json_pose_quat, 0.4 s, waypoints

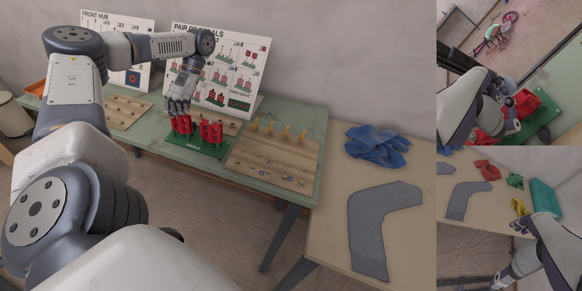R 425 -441 254, 0 0 -100, 100 0 0, 96, tips 15 -12 123, 21 106 124, 4 106 125, -13 107 122, -28 104 102. L 393 556 106, 0 0 -100, 97 24 0, 14, tips 17 -27 107, 17 -67 108, 7 -44 70, -10 -40 62, -22 -40 55. Base. Head 47 46. Camera 104 59 535, 47 51 -72, 74 -68 0
{"right": {"position": [0.425, -0.441, 0.254], "rotation": [0.000, 0.707, 0.707, 0.000], "gripper": 0.096, "thumb": [0.015, -0.012, 0.123], "index": [0.021, 0.106, 0.124], "middle": [0.004, 0.106, 0.125], "ring": [-0.013, 0.107, 0.122], "little": [-0.028, 0.104, 0.102]}, "left": {"position": [0.393, 0.556, 0.106], "rotation": [0.000, 0.617, 0.787, -0.001], "gripper": 0.014, "thumb": [0.017, -0.027, 0.107], "index": [0.017, -0.067, 0.108], "middle": [0.007, -0.044, 0.070], "ring": [-0.010, -0.040, 0.062], "little": [-0.022, -0.040, 0.055]}, "base": [0.000, 0.000, 0.000], "head": [0.828, 0.800]}

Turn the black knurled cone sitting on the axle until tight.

{"right": {"position": [0.425, -0.440, 0.254]}, "left": {"position": [0.395, 0.556, 0.106], "rotation": [0.000, 0.301, 0.954, 0.000], "gripper": 0.013, "thumb": [0.017, -0.027, 0.106], "index": [0.017, -0.066, 0.108], "middle": [0.006, -0.044, 0.073], "ring": [-0.010, -0.040, 0.065], "little": [-0.021, -0.039, 0.058]}}
